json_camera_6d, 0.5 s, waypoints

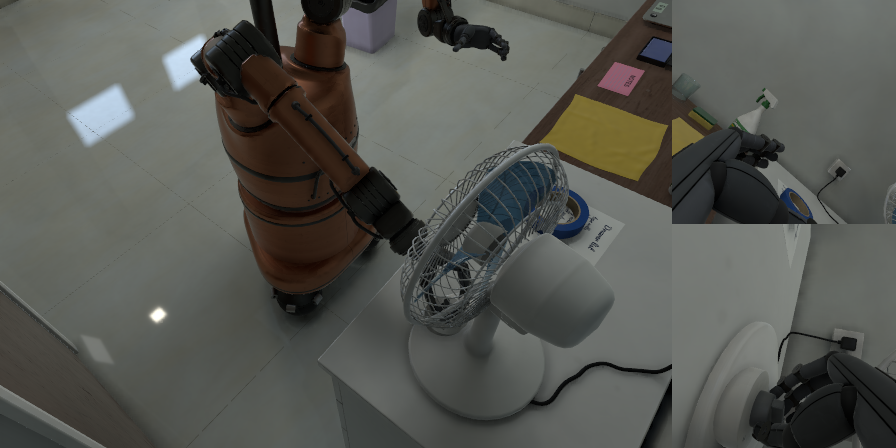R 180 132 772, 10 99 9, 98 -8 -16, 20, tips 13 18 104, 18 54 106, 3 47 104, -11 45 103. L 309 -377 1040, -21 69 -69, -97 -7 23, 81, tips 13 10 103, 18 -89 104, 3 -89 105, -11 -90 102. Camera 1094, -7 -62 -78
{"right": {"position": [0.180, 0.132, 0.772], "rotation": [0.155, -0.105, 0.982, 0.983, -0.083, -0.164], "gripper": 0.020, "thumb": [0.013, 0.018, 0.104], "index": [0.018, 0.054, 0.106], "middle": [0.003, 0.047, 0.104], "ring": [-0.011, 0.045, 0.103]}, "left": {"position": [0.309, -0.377, 1.040], "rotation": [-0.111, -0.722, -0.683, -0.972, -0.065, 0.226], "gripper": 0.081, "thumb": [0.013, 0.010, 0.103], "index": [0.018, -0.089, 0.104], "middle": [0.003, -0.089, 0.105], "ring": [-0.011, -0.090, 0.102]}}

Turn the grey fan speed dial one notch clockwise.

{"right": {"position": [0.179, 0.129, 0.769], "rotation": [0.233, -0.088, 0.968, 0.972, 0.006, -0.234], "gripper": 0.005, "thumb": [0.014, 0.038, 0.098], "index": [0.017, 0.041, 0.101], "middle": [0.003, 0.045, 0.103], "ring": [-0.011, 0.045, 0.103]}, "left": {"position": [0.310, -0.378, 1.040], "rotation": [-0.111, -0.722, -0.683, -0.972, -0.065, 0.227], "gripper": 0.081, "thumb": [0.013, 0.010, 0.103], "index": [0.018, -0.089, 0.104], "middle": [0.003, -0.089, 0.105], "ring": [-0.011, -0.090, 0.102]}}
